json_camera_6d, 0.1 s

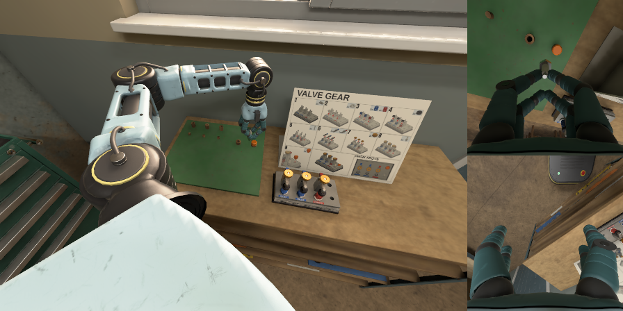R 417 226 151, 0 64 77, -63 -60 50, 112, tips 19 -66 131, 19 66 131, -19 66 131, -19 -66 131. L 67 -86 642, 0 64 77, 99 -12 10, 5, tips 19 10 131, 19 -11 131, -19 -6 130, -19 6 130. Base. Head 51 50. Camera 566, 0 -64 -77
{"right": {"position": [0.417, 0.226, 0.151], "rotation": [-0.776, 0.484, -0.404, -0.630, -0.596, 0.498], "gripper": 0.112, "thumb": [0.019, -0.066, 0.131], "index": [0.019, 0.066, 0.131], "middle": [-0.019, 0.066, 0.131], "ring": [-0.019, -0.066, 0.131]}, "left": {"position": [0.067, -0.086, 0.642], "rotation": [-0.157, -0.762, 0.628, 0.988, -0.122, 0.099], "gripper": 0.005, "thumb": [0.019, 0.010, 0.131], "index": [0.019, -0.011, 0.131], "middle": [-0.019, -0.006, 0.130], "ring": [-0.019, 0.006, 0.130]}, "base": [0.000, 0.000, 0.000], "head": [0.889, 0.875]}

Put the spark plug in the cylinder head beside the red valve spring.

{"right": {"position": [0.418, 0.227, 0.151], "rotation": [-0.776, 0.484, -0.404, -0.631, -0.597, 0.496], "gripper": 0.112, "thumb": [0.019, -0.066, 0.131], "index": [0.019, 0.066, 0.131], "middle": [-0.019, 0.066, 0.131], "ring": [-0.019, -0.066, 0.131]}, "left": {"position": [0.132, -0.059, 0.595], "rotation": [-0.550, -0.645, 0.531, 0.835, -0.423, 0.351], "gripper": 0.000, "thumb": [0.019, 0.000, 0.126], "index": [0.019, 0.007, 0.123], "middle": [-0.019, 0.008, 0.123], "ring": [-0.019, -0.008, 0.123]}, "base": [0.000, 0.000, 0.000], "head": [0.888, 0.875]}
